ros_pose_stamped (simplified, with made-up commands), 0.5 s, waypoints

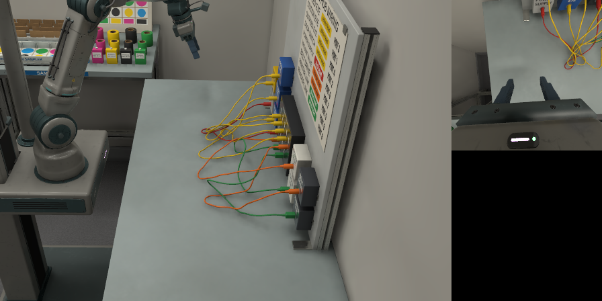R 479 369 212, 36 -1 -93, 1 -100 1, 56. Base. Camera 494 -1257 968, 5 81 -59, 100 -3 4
pose: {position: {x: 0.4794, y: 0.3692, z: 0.2125}, orientation: {x: 0.983, y: 0.003, z: 0.181, w: 0.004}}
gripper: {position: 0.0555}
base: {forward: 0.0000, left: 0.0000, turn_left: 0.000}

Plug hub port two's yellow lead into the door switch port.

pose: {position: {x: 0.4097, y: 0.3971, z: 0.2179}, orientation: {x: 0.991, y: 0.004, z: 0.132, w: 0.006}}
gripper: {position: 0.0585}
